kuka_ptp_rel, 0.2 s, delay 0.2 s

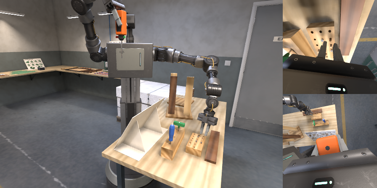R joints 146 8 -110 66 -71 56 100, 541 -37 733, 20 38 -90, 88 -47 0, 42. L joints 78 59 -117 83 -40 6 62, 505 472 89, 15 -20 -97, 79 61 0, 21. Torso joints 879. Base. Camera 1366 -4 636, -95 7 -30, 7 100 1

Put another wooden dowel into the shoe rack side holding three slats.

R: GRIP(31.8)
L: PTP_REL {A1 -0.79, A2 -0.28, A3 0.00, A4 -0.31, A5 0.70, A6 -0.66, A7 -0.09}
